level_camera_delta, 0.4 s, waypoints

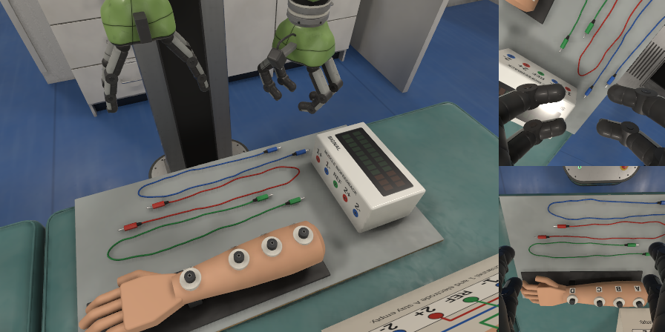R -150 310 433, 0 100 0, 93 0 37, 126, tips 18 -74 147, 18 74 147, -18 74 147, -18 -74 147. L 85 359 463, 1 100 0, -79 1 61, 36, tips 18 30 131, 18 -22 131, -18 -22 131, -18 22 131. Base. Camera 612, 0 76 65, 100 0 0

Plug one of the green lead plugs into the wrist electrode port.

R500500500500500500500 L470501478500534500488t500491499i500504500m500504500r500496500 B500500500
